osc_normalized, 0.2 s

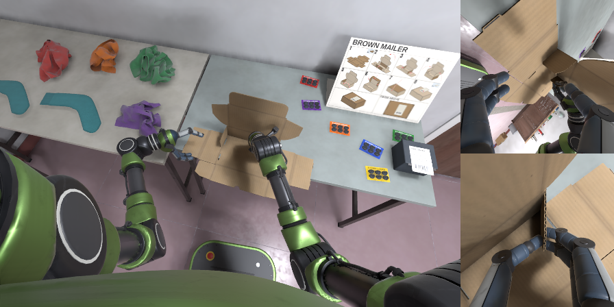R 560 -61 821, 30 -31 -90, -67 -74 3, 0, tips 0 2 141, 12 17 146, -12 15 145. L 510 228 856, 28 -73 -62, 58 -38 72, 89, tips 0 54 145, 12 -53 147, -12 -53 146. Base. Camera 95 12 1642, 46 8 -89, 17 -99 0

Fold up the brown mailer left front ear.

[-0.005, 0.003, -0.028, -0.007, -0.052, -0.008, 1.00, 0.000, 0.000, 0.000, 0.000, 0.000, 0.000, 0.000, 0.000, 0.000, -0.051, 0.033, 0.003, -0.255, 0.154, 0.160, -0.42, 0.000, 0.000, 0.000, 0.000, 0.000, 0.000, 0.000, 0.000, 0.000, 0.000, 0.000, 0.000]
